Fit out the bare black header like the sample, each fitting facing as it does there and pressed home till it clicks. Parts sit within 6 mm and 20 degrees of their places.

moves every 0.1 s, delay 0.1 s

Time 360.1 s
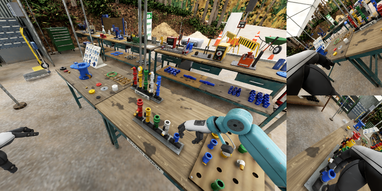C538 R555618319499600500420499560041t515519625i524575625m506575625e611597250 L392598298499597526504526403096t515512623i521394624m504394625e371547193 E492538

R531518456499493500500e509488442
R531518456499493500500e502488443
R531519456499493499500e496487445
R530519457499494499500
R526517462499496499500
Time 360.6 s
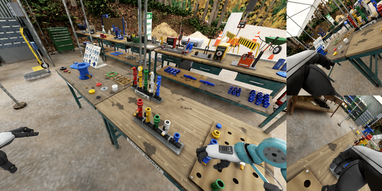C538 R571627296499600501413499549042t515518625i524575625m506575625e614591219 L392597298499597526504526403096t515512623i521394624m504394625e371547193 E492538

R521514470499497500500
R512508484
R504503495
hold
R500501500
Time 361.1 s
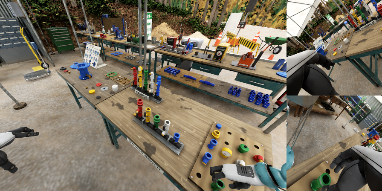C538 R580633284499600500411499545042t515518625i524575625m506575625e611586205 L392598298499597526504526403096t515512623i521394624m504394625e371547194 E492538

hold
R500504500
R499511500
R498515500
R499514500
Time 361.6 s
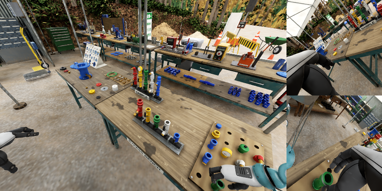C538 R580636283499600500411499545042t515518625i524575625m506575625e610587205 L392598298499597526504526403096t515512623i521394624m504394625e371547194 E492538

R500511500t500506500i500495500m500495500
R500508500
R500505500t500506500i500495500m500495500
R500503500t500505500i500495500m500495500
Rt500505500i500495500m500495500
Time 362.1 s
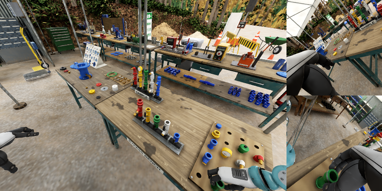C538 R580641284499600500411499545031t515524625i524570625m506570625e609588205 L392598298499597526504526403096t515512623i521394624m504394625e371547194 E492538

Rt500505500i500495500m500495500
Rt500503499i500499500m500499500
R500500500t501509498i499497499m500498499
Rt501514496i499495498m500495498
Rt501514496i499494498m500494497
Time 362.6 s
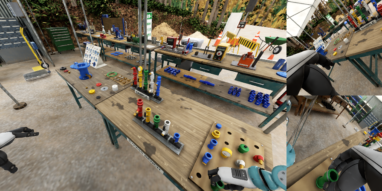C538 R580641284499600500411500545026t515526625i524568626m506568626e609588205 L392598298499597526504526403096t515512623i521394624m504394625e371547194 E492538

Rt501514496i499492498m500493497
R500497500
R499485501
R496472505
R488466516
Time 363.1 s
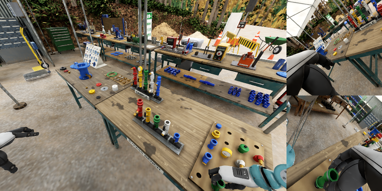C538 R580637284499600500411500545025t515527624i524567625m507567625e610587206 L392598298499597526504526403096t515512623i521394624m504394625e371547194 E492538

R480466527
R474468533
R473471535i499491498m500497500
R472472536t502511497i499492498m500499500e514501557
R472473536t502512497i499491498m500498500e509498560
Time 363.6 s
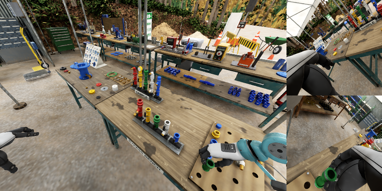C538 R568620299500600499411500545024t514528624i524568626m507565624e618587225 L392598298499597526504526403096t515512623i521394624m504394625e371547194 E492538

R471474537t502513497m500497499e505495561
R471475537e499495561
R470476538e490498560
R470477538e481502558
R469477539e474504555
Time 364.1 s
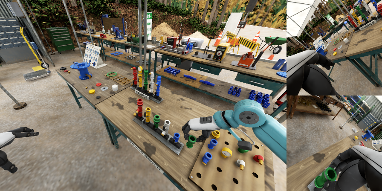C538 R553607318500600499411501545024t515528624i525568626m507565625e619586257 L392598298499597526504526403096t515512623i521394624m504394625e371547194 E492538

R469478539t503511498m500498500e469503552
R469479539t503509498i498492498m500499500e466500549
R469480539t503510498i498491498m500498500e464497545
R468483540
R468486540t501511497m500498499
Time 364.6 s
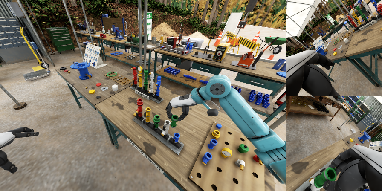C538 R537596338500600499411500545024t516528625i524569626m507565625e603586284 L392597298499597526504526403096t515512623i521394624m504394625e371547194 E492538

R468493540t501513497i498490498
R469500539i498490497
R477512530m500497499
R486520518
R494516508
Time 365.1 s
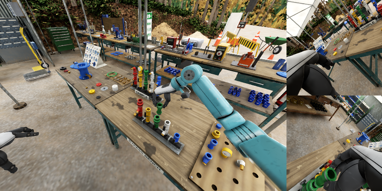C538 R522596357500600499411500545024t515528625i524568626m507565625e585581300 L392598298499597526504526403096t515512623i521394624m504394625e371547193 E492538

hold
R500501500
hold
hold
R502506503499500501500
R503512504498500502500
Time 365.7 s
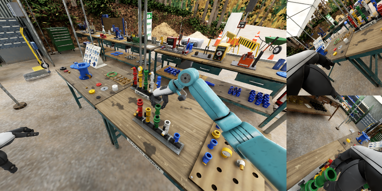C538 R521599358499600500411500545024t515528625i524568625m507564625e583583300 L392598298499597526504526403096t515512623i521394624m504394625e371547194 E492538

R502513503
R501511501
R500510500
R500509500
hold
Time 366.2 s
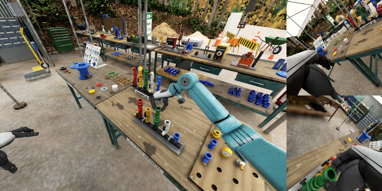C538 R522605359498600498411499545024t515528625i524568625m507564625e583585298 L392598298499597526504526403096t515512623i521394624m504394625e371547194 E492538

hold
hold
R500503500t501507499i500495499m500499500
R500506500t501500500i500499500m500499500
R500505500t500499500i500501500m500501500
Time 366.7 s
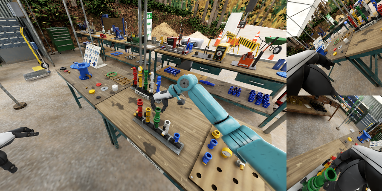C538 R522607359498600498411499545025t515527625i524568626m507565625e583585298 L392598298499597526504526403096t515512623i521394624m504394625e371547194 E492538

Rt500499500i499502500m500502500
R500500500t500498500i499502500m500503500
R500497500t500498500i500503500m500503500
R500488500t500494500i500505500m500506500
R501481499t500495500i500503500
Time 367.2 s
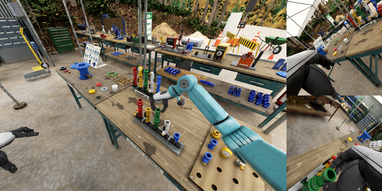C538 R521607359498600498411499545031t515524625i523572626m507568625e583585298 L392598298499597526504526403096t515512623i521394624m504394625e371547193 E492538

R508485493501500499500i500501500
R515495487502500498500t500499500i500499500
R513506489m500501501
R507512496
R502513500m500501500
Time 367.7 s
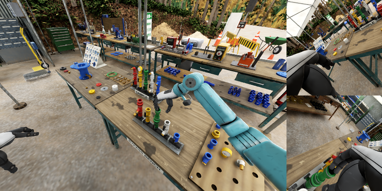C538 R526603356499600500411499545038t515520625i524574626m507573625e588585296 L392597298499597526504526403096t515512623i521394624m504394625e371547194 E492538

R503516500
R504519500
R504521500
R504520500m500502501
R504520500
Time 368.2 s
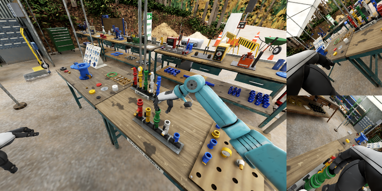C538 R526604356495600502411495545038t515520625i524573625m507572624e589586295 L392598298499597526504526403096t515512623i521394624m504394625e371547194 E492538

Ri500500501m499503502
hold
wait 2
R502507500m500503502
R502496499
R514489495498502496500m500503502
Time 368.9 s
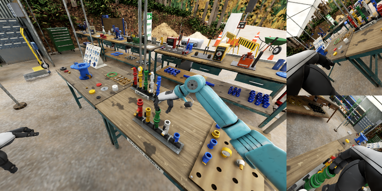C538 R526604356496600501411496545039t515520625i524574625m506573625e589586295 L392598298499597526504526403096t515512623i521394624m504394625e371547194 E492538

R530486489499504498500m500501501
R544493483500508499500m500499499
R551503481500511499500t500499500i500501500
R553509481499514499500i500502500m500500499
R553511481499516500500
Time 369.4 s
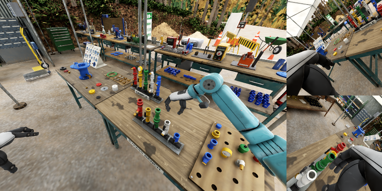C538 R543600349499600500416499554039t515520625i524573626m506575626e602585287 L392597298499597526504526403096t515512623i521394624m504394625e371547194 E492538

R552514481500517500500e535498454
R551516481500517500500e530497452
R551519481499518499500e526495452
R551521482499519499500e521495452
R549525482500518499500e512500453
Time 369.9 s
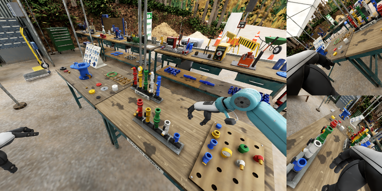C538 R570608339499600500437499577041t515519625i524575626m506575626e619583262 L392597298499597526504526403096t515512623i521394624m504394625e371547193 E492538

R547528482500517500500e504506455
R543534483499515500500e497512460
R539539485499514499500
R527539490499511499500
R515535494500507499500
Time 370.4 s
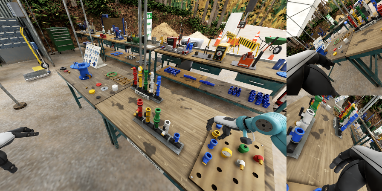C538 R594623331499600500462500593041t515519625i524575626m506575626e621587240 L392597298499597526504526403096t515512623i521394624m504394625e371547193 E492538

R506522497500504499500
hold
hold
hold
hold
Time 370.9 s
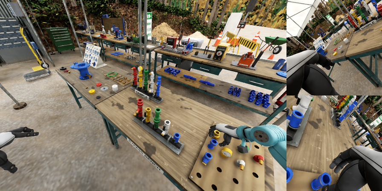C538 R598633329500600500469500595041t515519625i524575626m506575626e618590236 L392597298499597526504526403096t515512623i521394624m504394625e371547193 E492538

R500507500
R500514500
R499515500
R499513500t500504500i500496500m500497500
R500510500t500507500i500493500m500494500
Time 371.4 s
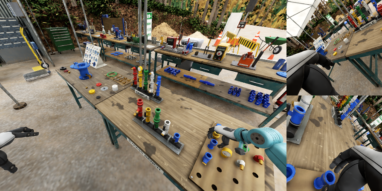C538 R598638329500600500469500595041t515519625i524575626m506575626e617591236 L392597298499597526504526403096t515512623i521394624m504394625e371547193 E492538

R500506500
R500503500t500506500i500493500m500494500
Rt500506500i500493500m500494500
Rt500501499i500498499m500494499
Rt501505499i500497499m500499499
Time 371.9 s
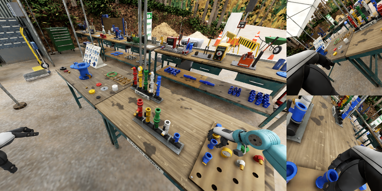C538 R598640329500600500469500595027t515525625i524567626m506567626e616592236 L392597298499597526504526403096t515512623i521394624m504394625e371547194 E492538

Rt501511497i499495498m500498498
Rt502516496i499493498m500496498
Rt501516496i499492498m500494498
hold
hold
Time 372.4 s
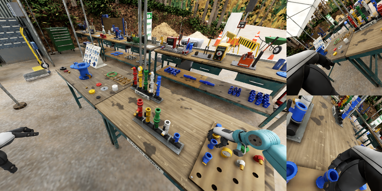C538 R598640329500600500469500595025t515527624i524567626m506567625e616592236 L392597298499597526504526403096t515512623i521394624m504394625e371547193 E492538

R498484501t502514496
R493469501
R478464503
R462468504
R452472505
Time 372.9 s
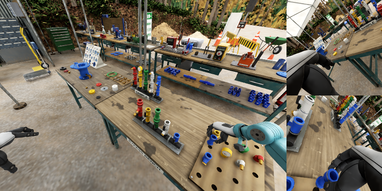C538 R592629330500600500469500595025t515527624i525567626m506567625e618590238 L392597298499597526504526403096t515512623i521394624m504394625e371547194 E492538

R449475506
R449477506
R448479506e483512536
R447480506e476514539
R448480506
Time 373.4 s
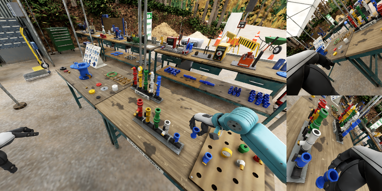C538 R565616333500600500469500595025t515527624i525567626m506567625e614593253 L392597298499597526504526403096t515512623i521394624m504394625e371547194 E492538

R455483505
R464487504
R480493502
R493498501
R500500500500500501500
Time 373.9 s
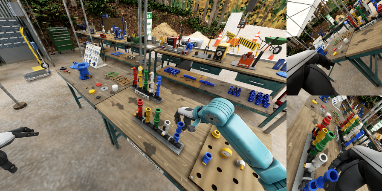C538 R547610335500600500469500595025t515527624i525567626m506567625e602598270 L392598298499597526504526403096t515512623i521394624m504394625e371547193 E492538

hold
hold
R500507500
R499513499
R499514499
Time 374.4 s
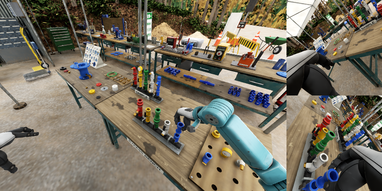C538 R547612335499600500469500595025t515527624i525567626m506567625e601598269 L392598298499597526504526403096t515512623i521394624m504394625e371547194 E492538

R500511499
R500509500
R500508500
R500505500
R500502500
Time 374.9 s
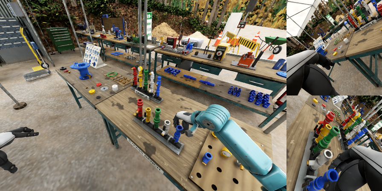C538 R547617335499600500469500595025t515527624i525567626m506567625e602600266 L392598298499597526504526403096t515512623i521394624m504394625e371547193 E492538

hold
hold
R500503500t501507499i499495499m500497499
R500506500t500501500i500499500m500499500
Rt500499500i500501500m500501500
Rt500499500i500502500m500502500
